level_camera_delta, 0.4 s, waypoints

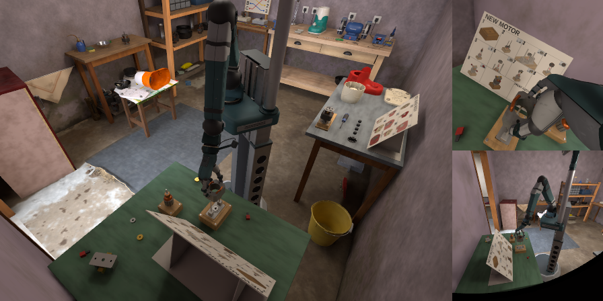R -30 694 561, 27 95 -13, -55 5 -83, 47, tips 16 4 124, 15 87 121, 7 45 63. Base. Camera 883, 1 67 75, 100 -2 0

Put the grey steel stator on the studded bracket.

R500530500500500500484t502523499i501481497m500500500 B500500500
